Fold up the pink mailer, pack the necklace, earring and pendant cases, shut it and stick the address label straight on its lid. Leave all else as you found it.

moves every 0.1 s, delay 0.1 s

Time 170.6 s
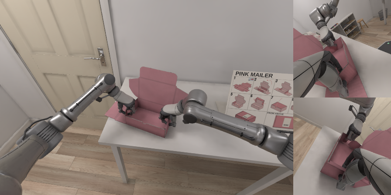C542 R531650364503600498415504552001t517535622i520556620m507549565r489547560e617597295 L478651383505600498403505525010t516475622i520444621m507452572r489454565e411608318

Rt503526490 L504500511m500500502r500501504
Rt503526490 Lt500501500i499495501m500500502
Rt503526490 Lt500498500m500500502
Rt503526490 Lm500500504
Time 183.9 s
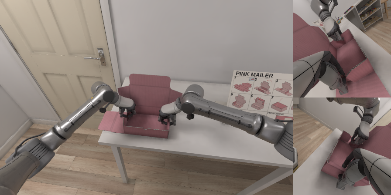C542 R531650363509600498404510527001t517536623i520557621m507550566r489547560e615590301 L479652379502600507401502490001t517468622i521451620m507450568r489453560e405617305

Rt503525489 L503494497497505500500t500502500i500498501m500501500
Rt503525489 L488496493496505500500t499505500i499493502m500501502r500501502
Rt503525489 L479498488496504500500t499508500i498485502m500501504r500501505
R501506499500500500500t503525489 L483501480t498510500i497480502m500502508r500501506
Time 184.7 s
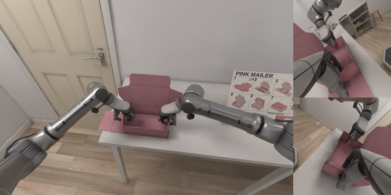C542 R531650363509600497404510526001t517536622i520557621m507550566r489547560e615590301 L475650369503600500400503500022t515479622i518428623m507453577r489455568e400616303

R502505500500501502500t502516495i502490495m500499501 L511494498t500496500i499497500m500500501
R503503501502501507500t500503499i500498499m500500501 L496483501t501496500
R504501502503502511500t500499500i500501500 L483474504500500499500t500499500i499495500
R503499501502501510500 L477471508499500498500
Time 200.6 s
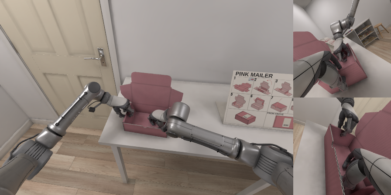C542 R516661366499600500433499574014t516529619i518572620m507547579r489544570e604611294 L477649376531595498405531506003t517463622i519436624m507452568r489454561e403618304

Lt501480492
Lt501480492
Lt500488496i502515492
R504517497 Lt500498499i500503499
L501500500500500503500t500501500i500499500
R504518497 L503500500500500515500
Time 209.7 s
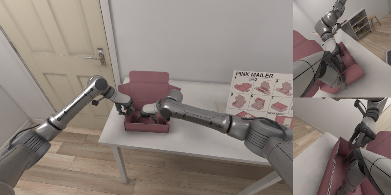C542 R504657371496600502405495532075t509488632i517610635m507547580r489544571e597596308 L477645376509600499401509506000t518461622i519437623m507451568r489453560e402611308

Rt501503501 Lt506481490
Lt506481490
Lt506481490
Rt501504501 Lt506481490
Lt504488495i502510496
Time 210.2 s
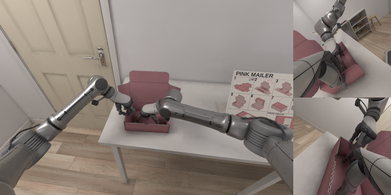C542 R504657371497600501405497532075t508488632i517610635m507547580r489544571e597596308 L477645376509600499401509506000t518461621i519437623m507451568r489453560e402611308

Rt501505502 L500498499t500498499i500502499
Lt500501500i500499500
Rt501506502 L501498500
Rt501506502 L500496500500497499500t500501500i500499500
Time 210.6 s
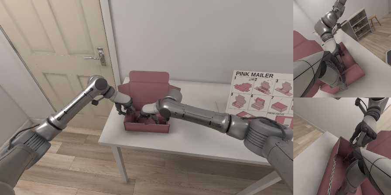C542 R504657371497600501405497532074t509488632i517610635m507547580r489544571e597595308 L477644376509600499401509506003t518462622i519435623m507451568r489453560e402611309

Rt501506502 L497492501500491494500t500501500
Rt501506502 L493488501500489489500
Rt501506502 L490485500500493486500m500501502r500501502
L486489500501498484500i500499500m500502512r500503511
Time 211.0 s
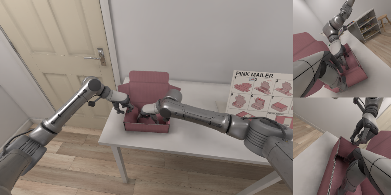C542 R504657371497600501405497532074t509489633i517610635m507547580r489544571e597595308 L474640376523597501403523494004t517463622i519435623m507452568r489454561e398614303

Rt501506502 L480501501502500482500t500498500i500502500m500501511r500503510e497513481
Ri500503499 L476516501501500481500t500500501i500499501m500500509r500501508
Rt501507502i499503499 L479530500501500483500t500497501i500503501
Ri499504499 L488537500501500486500t500496500i500504500
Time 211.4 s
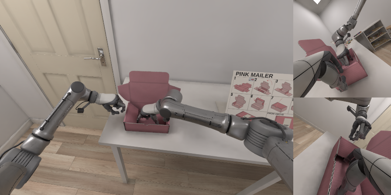C542 R504657371497600501405497532073t509489633i517610635m507547580r489544571e597596308 L466643377546589503411546494002t517463622i519435624m507453580r489456571e397619296

L499536499500500489500t501494500i500505500
Ri500504499 L506528499500500493500t501494500i501505500
L505514499501500497500t501495500i501505500
Li501505500
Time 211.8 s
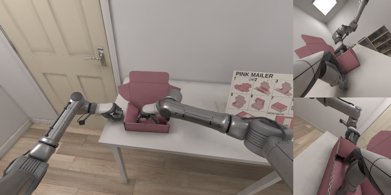C542 R504657371497600501405497532074t509489633i516611635m507547580r489544571e597596308 L466657377559581503419559495000t518456623i519440624m507453580r489456571e402625292

Rt501507502 Lt501493497i501507497m500500499r500500499
Ri500504498 Lt501487494i502512493m500500496r500500497
Ri500505498 Lt501493498i501506497
Lt500496499i500503499m500500496r500500497
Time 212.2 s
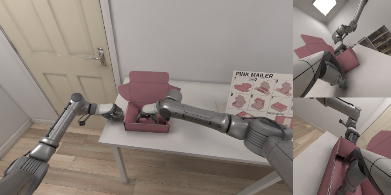C542 R505657371497600501405497532073t509490633i516610634m507547580r489544571e597595308 L466657377559581504419559495000t519454622i520443624m507453578r489456570e403625292

Lt500498499i500502499m500500497r500500497
Rt501507502i500506498 Lm500500497r500500497
L501499499r500499498
L501498499
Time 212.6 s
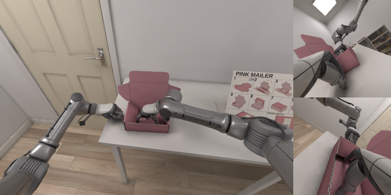C542 R505657371498600501405497532073t509490633i516611634m507547580r489544571e597595308 L466657377559581503419559495000t519455622i519442624m507453574r489456566e403625292

hold
Li501502499
Ri500504499
R500505499i500503499 L501500499
R501504504500495503500i500501499 L505501499500500499500t500498499i500502498
R502503511500490503500 L509502500500500498500
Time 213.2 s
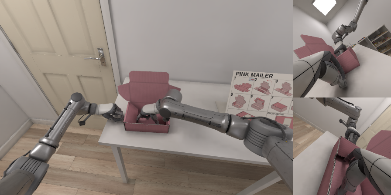C542 R504657371498600501405497532074t509490633i516612634m507547580r489544571e596595309 L467657377559581503419559495000t519455622i520442624m507453573r489455565e402625292

R499501510501491503500i501500500 L509503501500500498500
R495501504501496503500i501499501 L507503500500500498500
R490500500t501505501i501497501
R487499498t501506502i501498501 L504503498t501495498i501506497
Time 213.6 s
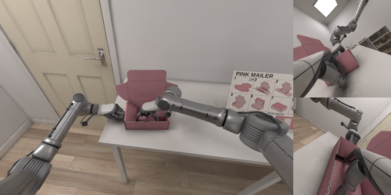C542 R503657375497600501403497523072t509490633i516608635m507547580r489544571e592593312 L469657377561579504421561495000t519454622i519442623m507453573r489455565e405626293

R485500498t501506502i501500500 L505503498t502490495i502510494m500500499r500500499
R487500499i501501500 L505503498m500500497r500499497
R489500499 L506503498t503488494i503511493
R490500499i500506499 Lt503488493i503511492m500500497r500499497
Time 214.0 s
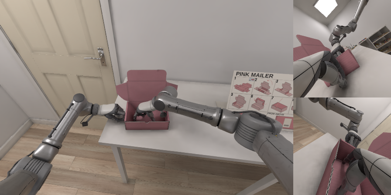C542 R499657375496600501403496523067t509490633i517599637m507547580r489544571e589593313 L470657377561579504421561495000t519454621i520443623m507453572r489455564e405627292

R493501499i499511498 L507503498i501511492m500499498r500499498
Rt500503501i498514497 Lt502490495i496506495m500499498r500499498
Ri499517497 Lt502490495i496506495
Rt500502500i502518497 Lt503486492i502512490
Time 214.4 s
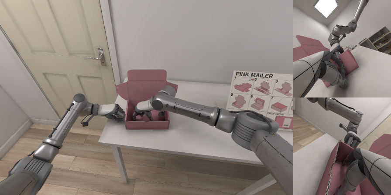C542 R497657376496600502403495523061t509492634i515592637m507547580r489544571e588593313 L470657377562578503422562496000t519453620i523444622m507452569r489453561e405627293

Ri502520497 Lt503486491i501513489
Rt500501500i503520496 Lt503488493i502511491
Ri504521496 Lt503487492i504511491m500499499
hold
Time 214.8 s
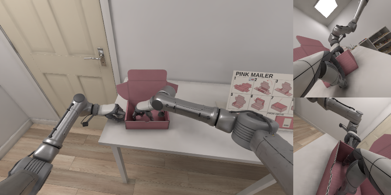C542 R497657376496600502403495523063t509491633i515593637m507547580r489544571e588593313 L470657377562578504422562496000t519454619i520444620m507452568r489453560e405627293

Rt500501500i504519497 Lt503488493
Ri504519497 Lt503486492i505512491
Ri505519497
Rt500501500i505519497
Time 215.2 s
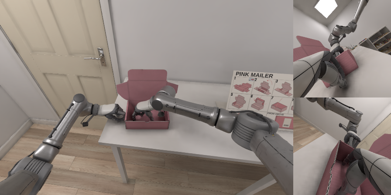C542 R497657376496600502403496523064t509491633i516595637m507547580r489544571e587593313 L470657377562578504422562496000t519454619i520444620m507451567r489453560e405627292

Ri505520496
Ri505521495
Ri505522494
Rt500502500 Lt503486493
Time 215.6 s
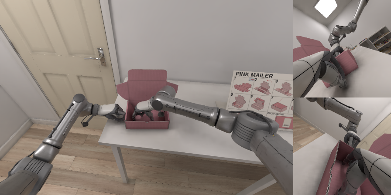C542 R497657376496600501403496524065t509491633i517597637m507547580r489544571e588593313 L470657377562578504422562496000t519454619i520444620m507451567r489453560e405627292

Ri504519496 Lt502488494i503510493
Rt500503501i504517497
Lt503487493i504511492
hold
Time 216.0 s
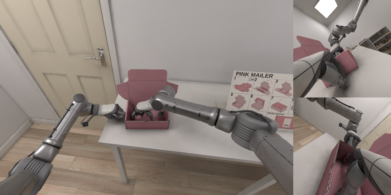C542 R497657376496600501403496524066t509491633i517599636m507547580r489544571e587593313 L470657377562578504422562496000t519454619i520444620m507451567r489453560e405627292

Ri504518496
hold
hold
Ri504518495 Lt503488494
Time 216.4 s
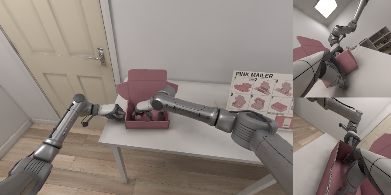C542 R497657376496600501403496524066t509491633i517599637m507547580r489544571e587593313 L470657377562578504422562496000t519454618i520444620m507451567r489453560e405627292

Ri504518495
hold
Ri503515497 Lt502489495i503509494
Ri503515498 Lt502488494i503510493
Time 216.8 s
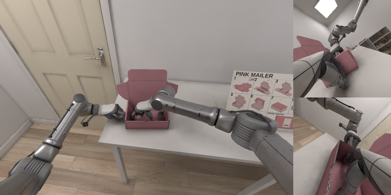C542 R497657376497600501403496524066t509491633i517600636m507547580r489544571e587593313 L470657377562578504422562496000t519454618i520444620m507451567r489453560e405627292

Ri502514498
Ri500517496 Lt502491496i500508495
Ri501518495 Lt502490495
Ri500519494 Lt503487493i504512492
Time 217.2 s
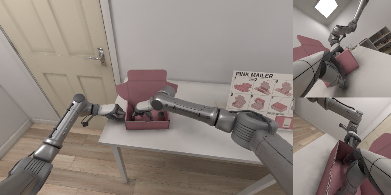C542 R496657375496600501403496523065t509491633i519598638m507547580r489544571e587593313 L470657377562578504422562495000t519453618i521444620m507451567r489453560e405627293

Ri498520494 Lt502491496i497506496
Ri499518495 Lt502492496m500500499r500500499
Ri501515497 Lt502489494i501511492
Ri498514497 Lt502491495i500508494m499500500
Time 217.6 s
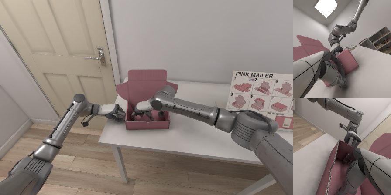C542 R496657375496600501403496523067t509491633i519601636m507547580r489544571e587593313 L470657377562578504422562495000t519453619i524444620m507451567r489453560e405627293

Lt502492496i500508495m500500501
Ri500516496 Lt503488494i502512492
Lt501493497i496504498m500500499
Ri500515496 Lt501494497m500500499
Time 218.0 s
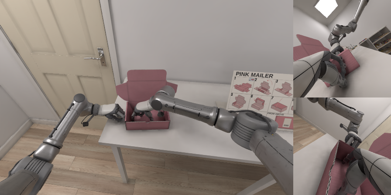C542 R496657375496600501403496522067t509491633i517601636m507547580r489544571e587593313 L471657377562578503422562495000t520452618i526444619m507451567r489453559e405627293

Lt502490495i503509494m500501500
Lt502490494i500511492m500500501
Lt501494497i497505497
Ri499514496 Li496504498r500500501
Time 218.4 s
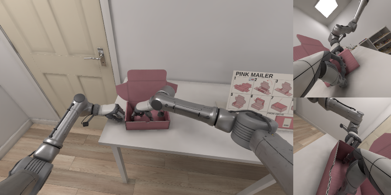C542 R496657375496600501403496522067t509491633i517602636m507547580r489544571e587593313 L471657377562578503422562495000t520452618i527445619m507452567r489453559e405627293

Lt502490494i500511492
Ri501514496 Lt502490495i501509494
Ri502513497 Lt502491495
Ri501512498
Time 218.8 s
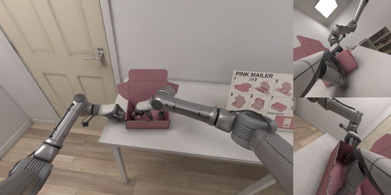C542 R496657375496600501403496522067t509491633i516601636m507547580r489544571e587593313 L471657377562578504422562495000t519453618i522443620m507451568r489453560e405627292

Ri500510498 Lt500497498i495501499r500500499
Ri499511497 Lt501496498i496502499m500500499
Ri499512497 Lt501494497i496504498
L503502499t502492496i499508495m500501500
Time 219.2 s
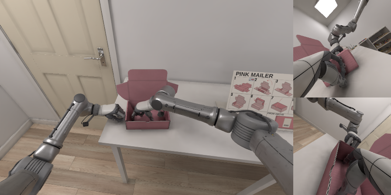C542 R496657375496600501403496523068t509491633i516601636m507547580r489544571e587593313 L471657377562578503422562496000t520452618i526443620m507451567r489453560e405627293

Ri502511498 Lt502491495i500509494m500500501
Lt502493496i498507496
Ri500511497 Lt501497499i496501500m500499500
Lt501497498i496502499
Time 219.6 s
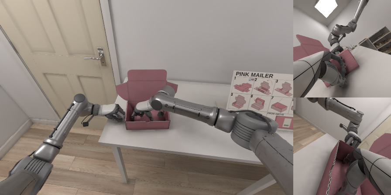C542 R496657375496600501403496522068t509491633i517601637m507547580r489544571e587593313 L471657377562578503422562495000t520451618i528444619m507451568r489453559e405627292

Lt501496498i496503498
Lt501494497i498506496
Lm500501500r500500501
Li499507496
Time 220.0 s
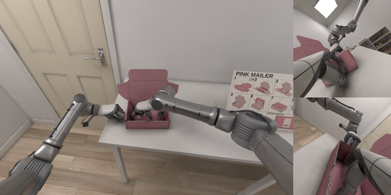C542 R496657375496600501403496523068t509490633i516601636m507547580r489544571e587593313 L471657377562578503422562496000t520452619i526443620m507451567r489453559e405627292

Ri501511498 Lt501495497i498505497
Ri501510498 Lt501496498i497504498
Ri500510497 Li497503498
Ri500511497 Lt501495497i497504497
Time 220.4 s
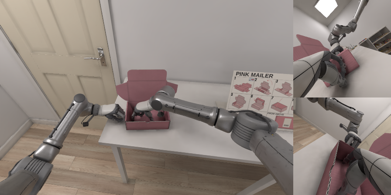C542 R496657375496600501403496523068t509491633i517601637m507547580r489544571e587593313 L471657377562578503422562495000t520452619i527444620m507452567r489453560e405627292

Li498505497
Ri501509498
Ri501510498
Li498505497
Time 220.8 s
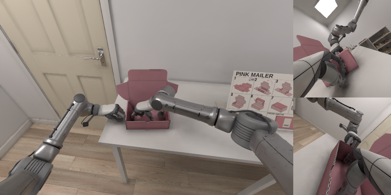C542 R496657375496600501403496523068t509490633i517601636m507547580r489544571e587593313 L471657377562578503422562496000t520452619i527444620m507452567r489453560e405627292

Ri501509498 Lt501494497
hold
Ri500509498 Lt501495497
Ri500508499
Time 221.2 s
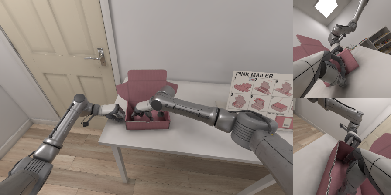C542 R496657375496600501403496523068t509490633i517601636m507547580r489544571e587593313 L471657377562578503422562495000t520452619i527444620m507452567r489453560e405627292

hold
Ri500508498 Lt501494497
Ri500509497 Lt501495497
Ri500510497
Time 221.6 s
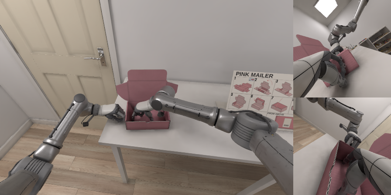C542 R496657375496600501403496523068t509490633i517601636m507547580r489544571e587593313 L471657377562578503422562495000t520452619i527444620m507452567r489453560e405627292

hold
Ri499508499
hold
Ri499509498
hold
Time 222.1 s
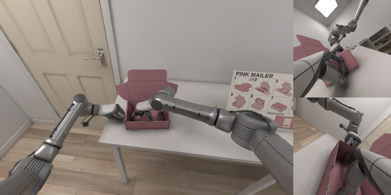C542 R496657375496600501403496522068t509490633i517601637m507547580r489544571e587593313 L471657377562578503422562495000t520452619i527444620m507452567r489453560e405627292

hold
Ri500510497 Lt501494497i498505497
Ri499511497
Lt501495497
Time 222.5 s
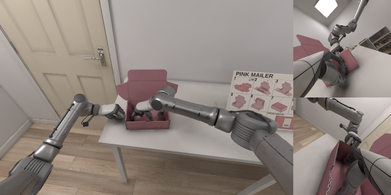C542 R496657375496600501403496522068t509490633i517601636m507547580r489544571e587593313 L471657377562578503422562495000t520452619i527444620m507452567r489453560e405627292

Ri499509498 Lt500498499i496501499
hold
Ri499508499 Lt501496498i497504498
Lt501494496i499507495
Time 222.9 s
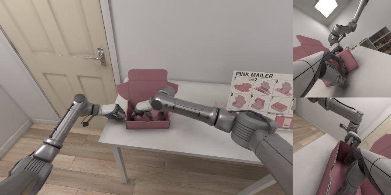C542 R496657375496600501403496522068t509490633i515601636m507547580r489544571e587593313 L471657377562578503422562495000t520452619i526443620m507452567r489453560e405627292

Ri502508498 Lt502493496i500509495
Ri501509497 Lt501495497i498505497
Ri500510497 Lt500499500i496500500
hold
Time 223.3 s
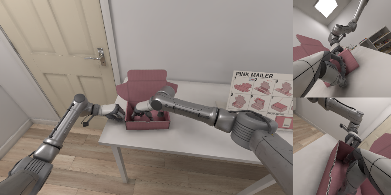C542 R496657375496600501403496522068t509490633i517601636m507547580r489544571e587593313 L471657377562579503422562495000t520452618i528444619m507452567r489453560e405627292

Lt501496498i498504498
Ri502509499 Lt501494497i499507496
Ri502508499 Lt501495497
Lt501496498i498504498
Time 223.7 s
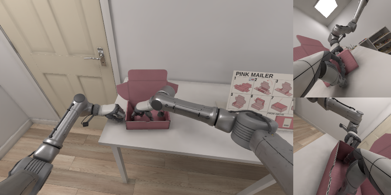C542 R496657375496600501403496523068t509490633i517601636m507547580r489544571e587593313 L471657377562578503422562495000t520452619i527443620m507452567r489453560e405627292

Lt501497498i497502498
Ri499509498 Lt501496498i497503498
Lt501495497i498505497
Ri500509498 Lt501494497i499506496
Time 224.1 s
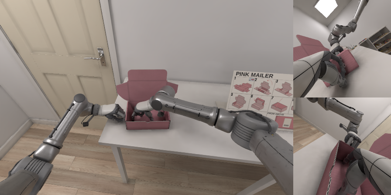C542 R496657375496600501403496523068t509490633i517601637m507547580r489544571e587593313 L471657377562578503422562495000t520452619i527443620m507452567r489453560e405627292

Lt501495497
Lt501497499i497502499
Ri499510498 Lt500499500i496501500
Ri499510497 Lt501497498i497503498
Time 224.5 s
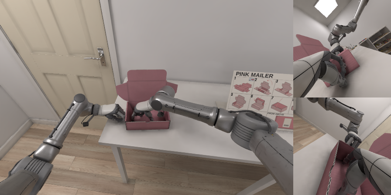C542 R496657375496600501403496522068t509490633i517601637m507547580r489544571e587593313 L471657377562579503422562495000t520452618i528444620m507452567r489453560e405627292

Lt501495497i498506496
Ri501511497 Lt501494496i499508495
Lt501495497i498506497
Ri500509498 Lt500498499i496501499
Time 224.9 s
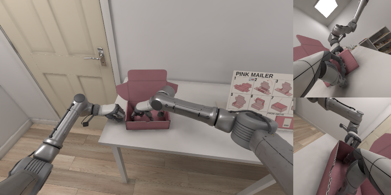C542 R496657375496600501403496522068t509490633i517601636m507547580r489544571e587593313 L471657377562578503422562495000t520452618i528444620m507452567r489453560e405627292

Lt500499500i496500500r500500499
Lt501496498i498504498
Ri502508499 Lt501495497i499507496
Lt502494496i500507495
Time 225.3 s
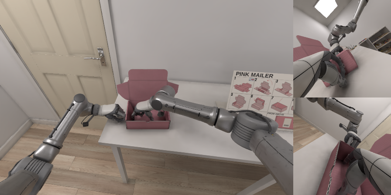C542 R496657375496600501403496523068t509490633i516601636m507547580r489544571e587593313 L471657377562578503422562496000t520452619i526443621m507452567r489453560e405627292

Lt501496498i498504498r500500501
Lt500499500i496500500
Ri499509498 Lt500498499i496501499
Lt501495497i498505497
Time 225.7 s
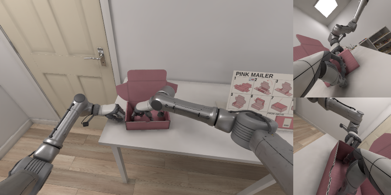C542 R496657375496600501403496522068t509490633i517601637m507547580r489544571e587593313 L471657377562579503422562495000t520452619i527444620m507452567r489453560e405627292

Ri501509498 Lt502494496i500508495
hold
Lt501497499i497502499r500500499
Lt500499500i496501500m500499499
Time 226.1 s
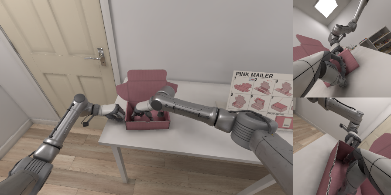C542 R496657375496600501403496522068t509490633i517601637m507547580r489544571e587593313 L471657377562579503422562495000t520452618i528444620m507452567r489453560e405627292

Lt500498499i496502499
Lt501495497i498505497m500499500
Lt501494496i499507495m500500501
Ri502510498 Li499507495
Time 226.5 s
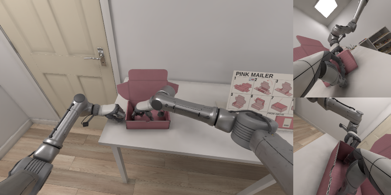C542 R496657375496600501403496523068t509490633i515601636m507547580r489544571e587593313 L471657377562578503422562496000t520452619i526443621m507451567r489453560e405627292

Lt501496498i498504498
Lt500501500i496500500m500500499
Lt500498499i496501499
Ri500509498 Lt501496497i498504497m500501500
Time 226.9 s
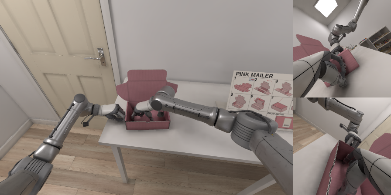C542 R496657375496600501403496523068t509490633i517601636m507547580r489544571e587593313 L471657377562579503422562495000t520452619i527444620m507451567r489453560e405627292

Lt502493496i500508495r500500501
Lt502494497i500507496
Lt501496498i497503498r500499500
Lt500499500i496500500m500499499
